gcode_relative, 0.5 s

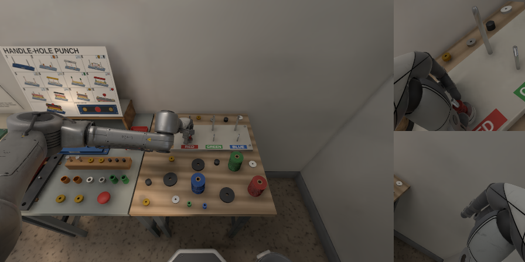R 435 -517 452, 0 0 -100, 100 0 0, 71, tips 9 -10 133, 17 108 136, 6 47 80, -11 44 72. L 633 32 42, -3 -14 -99, -97 26 0, 11, tips 17 -32 122, 18 -71 124, 7 -48 72, -11 -45 62. Base. Head 0 48. Camera 133 -2 649, 67 0 -74, 0 -100 0

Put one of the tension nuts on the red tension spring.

T1 G91 G1 X17.3 Y26.3 Z-13.5 A0.2 B0.1 C3.7 S56.6
T1 M100 (thumb) 2.3 12.6 0.7
T1 M100 (index) -1.0 -13.0 1.0
T2 G91 G1 X-2.4 Y5.1 Z28.3 A0.1 B0.1 C-1.0 S12.6
T2 M100 (index) 0.1 0.8 -0.9
T2 M100 (middle) 0.0 0.0 4.5
T2 M100 (ring) 0.1 1.3 4.2
